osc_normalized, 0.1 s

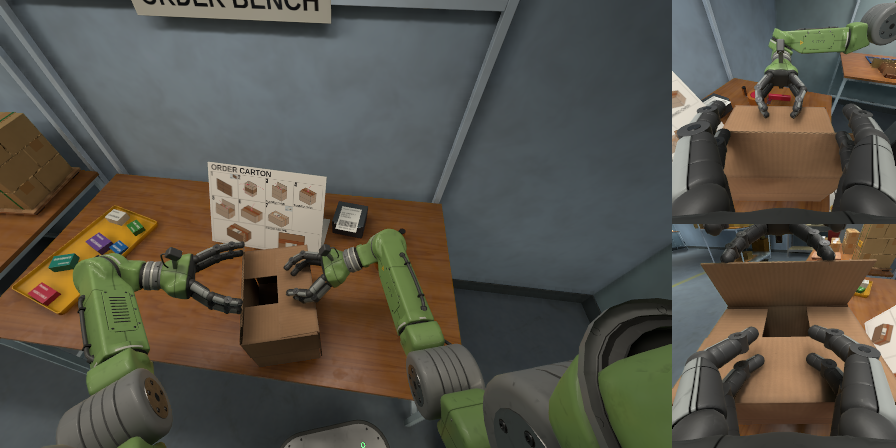R 480 29 230, 0 93 -37, 100 0 1, 55, tips 18 -36 147, 18 35 147, -18 35 147, -18 -33 146. L 472 149 312, 0 -95 -30, -100 0 0, 126, tips 18 74 146, 18 -74 147, -18 -75 146, -18 74 147. Base. Camera 108 -13 892, 63 -12 -77, -18 -98 0

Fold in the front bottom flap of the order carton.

[0.000, 0.000, 0.000, 0.000, 0.000, 0.000, 0.13, 0.000, 0.000, 0.000, 0.000, 0.000, 0.000, 0.000, 0.000, 0.000, 0.000, 0.000, 0.000, -0.001, -0.041, -0.017, 0.011, 0.006, -0.001, -1.00, 0.000, 0.000, 0.000, 0.000, 0.000, 0.000, 0.000, 0.000, 0.000, 0.000, 0.000, 0.000, 0.000, 0.000, 0.000]
